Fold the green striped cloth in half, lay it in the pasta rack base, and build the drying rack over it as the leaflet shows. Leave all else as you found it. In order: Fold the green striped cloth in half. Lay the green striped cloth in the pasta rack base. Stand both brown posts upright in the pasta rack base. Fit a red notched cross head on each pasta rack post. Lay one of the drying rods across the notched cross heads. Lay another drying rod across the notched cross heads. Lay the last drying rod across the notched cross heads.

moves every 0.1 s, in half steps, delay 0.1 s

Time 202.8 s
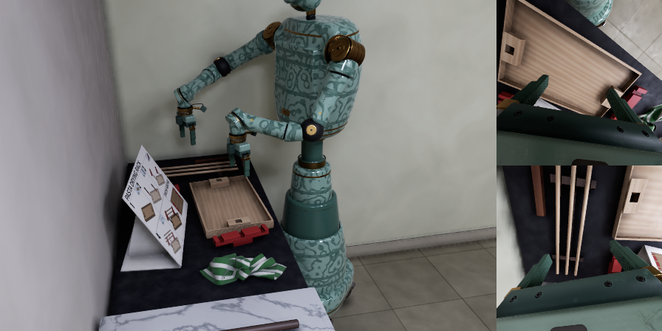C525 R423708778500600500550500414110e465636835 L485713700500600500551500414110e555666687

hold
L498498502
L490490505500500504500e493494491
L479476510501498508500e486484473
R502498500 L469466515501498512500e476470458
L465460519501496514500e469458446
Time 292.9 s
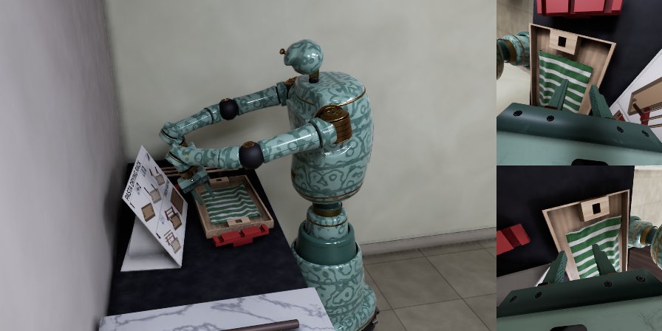C525 R437726726541590510588457522048e473667762 L454726664542590511413543477049e498666631

R472514500491532517500 L491500531503492508500
R464516501490540519500 L491500537503492510500
R462518503488542519500 L489500539505492510500
R464516501485542517500 L489500537505492510500
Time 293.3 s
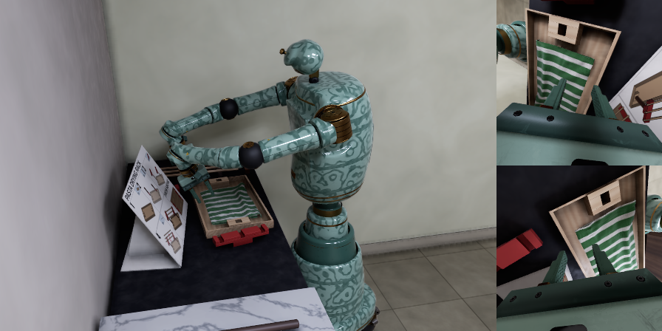C525 R432729726532595498595468504048e473668769 L453726669537592515412540473048e498667631

R468514501487538515500 L491498533505492508500
R476508500491528511500 L494498525504494506500
R484506501495518508500 L495498516502496504500
R492502501496508504500
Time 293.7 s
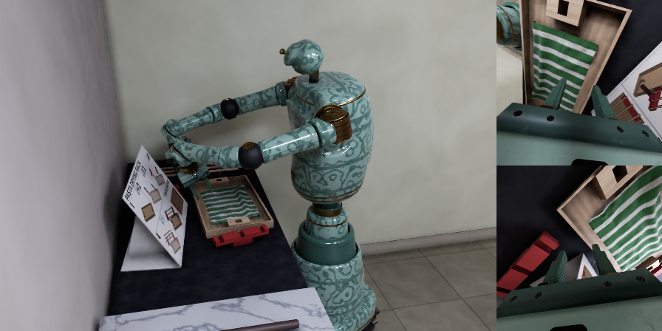C525 R425732727520597483596477481048e474671776 L451726676531593520412536470048e498667632

R498500500 L500500502500500502500
hold
hold
B499500499
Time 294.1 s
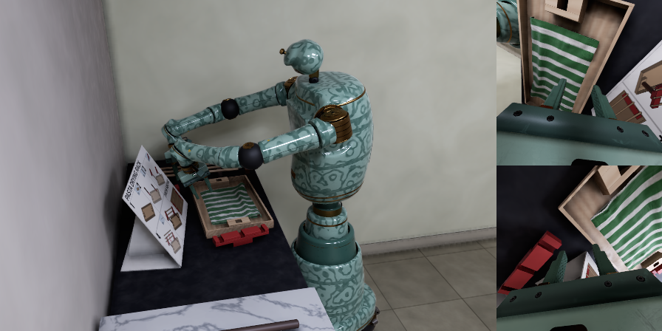C525 R424732727517597481595479478048e474671778 L450726677530593520411535469048e498668633

B494497491
L502498500 B484492477
B472486461
B462481447
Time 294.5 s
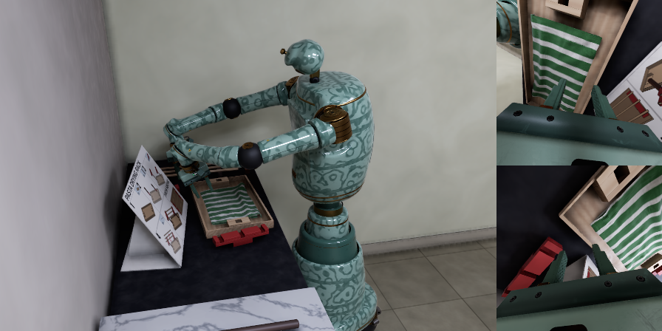C525 R428733735517597480594478474048e484671788 L452726685531593520410535473048e498668641

B455478436
B451477431
B449477429
B452478432
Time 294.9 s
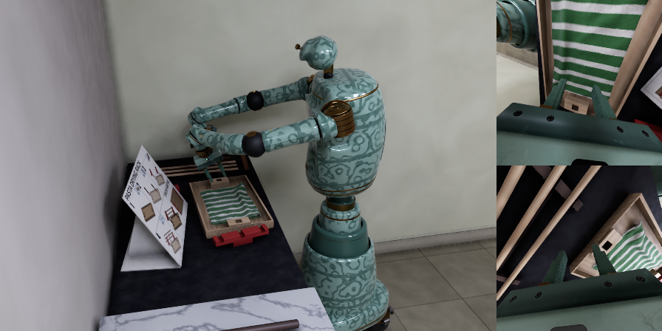C525 R452732776512597477588479457048e518671817 L467726721534593513407535491048e504668671

B457480440
B466483452
B476488466
B488494482
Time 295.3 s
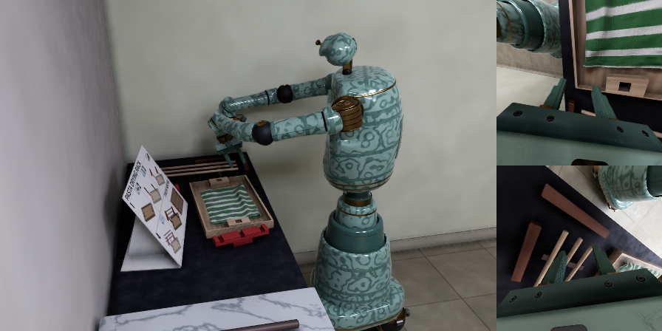C525 R478732804508597475580479444048e543671832 L484726748535593508406535505048e511668688

hold
hold
hold
hold
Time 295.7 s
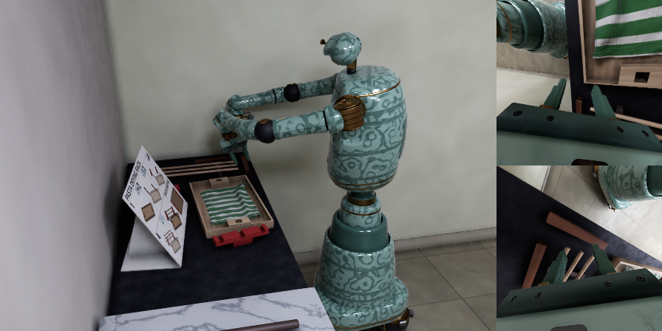C525 R483732808508597475578479442048e549671835 L487726752535593507407535508048e513668693

R498500504500506504500 L505502512502498504500
R489504507501514510500 L504508524507496507500
R479510514503526518500 L504516544511492513500
R473512518504538524500 L507520562516488519500
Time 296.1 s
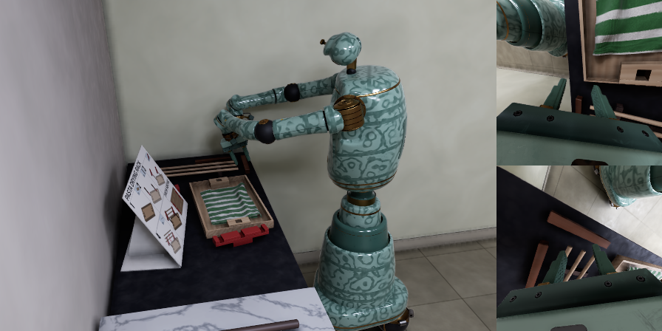C525 R481733809502597476575483436048e551672838 L487727756532594510405531507048e513669693

R468514523502544528500 L510524573520484522500
R466514525498546530500 L510526577522484522500
R464514525497546532500 L508526578524484522500
R464512525495546533500 L509526580524484522500
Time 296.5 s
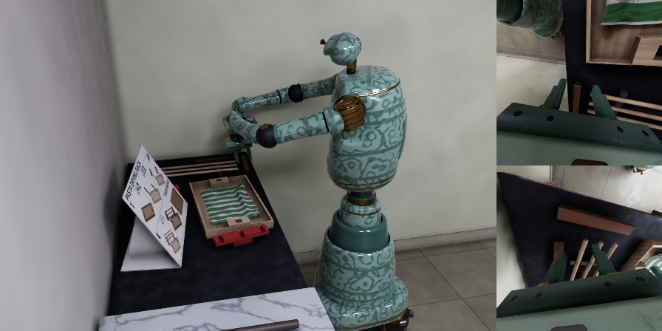C525 R475736814479596480557495418048e556674843 L489732769518595524402518500048e514673693

R466512525493544533500 L508522578522484522500
R470510523491540531500 L510520569522486520500
R477506518492530523500 L506516552517488517500
R485504511495520514500 L505510534511492511500
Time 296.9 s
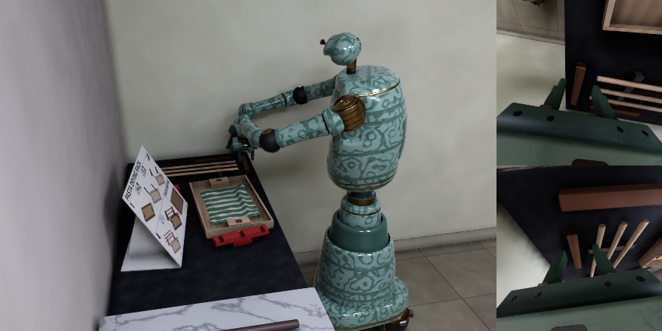C525 R468738819453587486529501404048e562679848 L490737785500592539401504491048e517680696

R492500505497510508500 L503504516
hold
R502498500
hold
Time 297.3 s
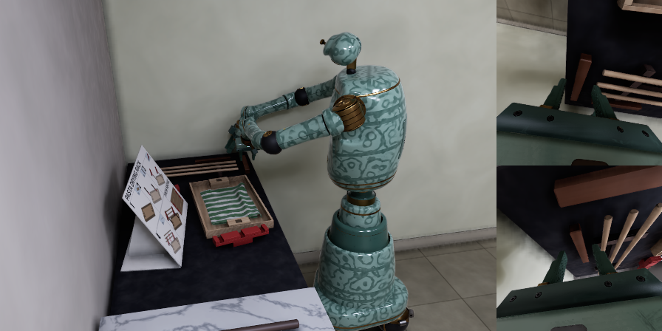C525 R466739821445583489520499402048e564681849 L491738789494590544401500487048e519682698

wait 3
L500500498
hold
hold
L500498500
hold
R498502500 L500502502
R492508499502500500500 L498508504500498500500
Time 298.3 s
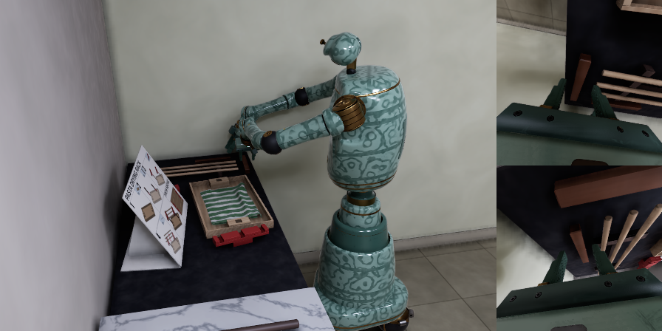C525 R466739821445583489520500402048e564681848 L491739789494590544401500487048e519682698

R484520497 L499518510
R476530496502502500500 L497530514502498502500
R473536494 L496538518
R473538494 L496540520500498500500
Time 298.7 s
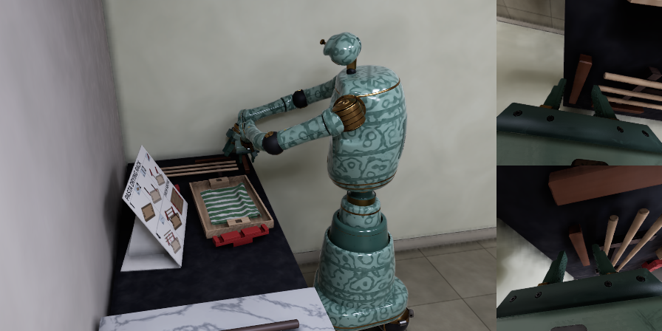C525 R462744820446583490519501402048e561682844 L490744791494590544401500486048e520683700

R477534494 L498534518
R482528496 L499530514
R488518497500500500460 L499518510500500502460
R496508498500500500460 L500508506500500500460
